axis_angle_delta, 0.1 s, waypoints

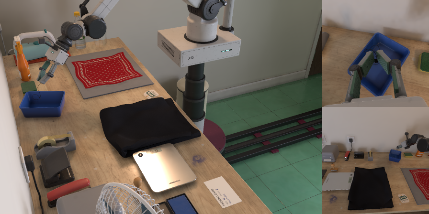R 239 -905 1031, 25 -67 -70, -93 -35 0, 7. Camera 1680 -1011 1825, -75 35 -56, 41 91 1

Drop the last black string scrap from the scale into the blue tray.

position: 0.0 0.0 -7.1; rotation: 0.64 -0.13 0.76 0.8; gripper: 0.6
